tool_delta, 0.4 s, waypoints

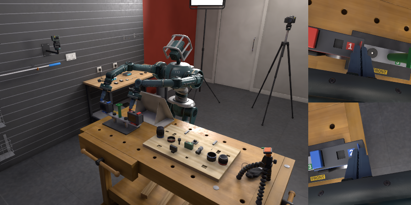R -471 758 1844, -33 85 -42, -79 0 61, 1. L -195 758 1629, -32 85 -42, -79 0 62, 1. Base. Camera 969, 0 40 92, 100 1 0

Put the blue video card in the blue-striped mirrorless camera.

R493499513500500500499 L493499513500500500499 B500500500
